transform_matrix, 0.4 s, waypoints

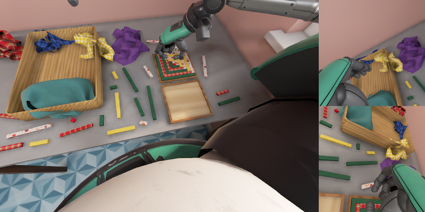R 397 -251 175, -6 -7 -100, 64 76 -9, 9, tips 18 30 106, 18 64 108, 6 43 74, -10 40 66, -21 39 59. L 431 -24 426, 0 0 -100, -100 0 0, 96, tips 15 12 123, 21 -106 124, 4 -106 125, -13 -107 122, -28 -104 102. Base. Head -27 61. Camera 89 -31 548, 37 -23 -90, -46 -89 3
right matrix: -0.768 0.638 -0.057 0.397 0.640 0.764 -0.074 -0.251 -0.004 -0.094 -0.996 0.175; gripper: 0.009; thumb: 0.018 0.030 0.106; index: 0.018 0.064 0.108; middle: 0.006 0.043 0.074; ring: -0.010 0.040 0.066; little: -0.021 0.039 0.059
left matrix: -0.001 -1.000 0.000 0.431 -1.000 0.001 -0.001 -0.024 0.001 0.000 -1.000 0.426; gripper: 0.096; thumb: 0.015 0.012 0.123; index: 0.021 -0.106 0.124; middle: 0.004 -0.106 0.125; ring: -0.013 -0.107 0.122; little: -0.028 -0.104 0.102
base: 0.000 0.000 0.000
head: -0.478 1.058

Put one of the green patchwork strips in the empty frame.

right matrix: -0.962 0.273 0.000 0.338 0.273 0.962 -0.020 -0.141 -0.006 -0.020 -1.000 0.091; middle: 0.006 0.043 0.075
left matrix: -0.001 -1.000 0.000 0.430 -1.000 0.001 -0.001 -0.024 0.001 0.000 -1.000 0.427
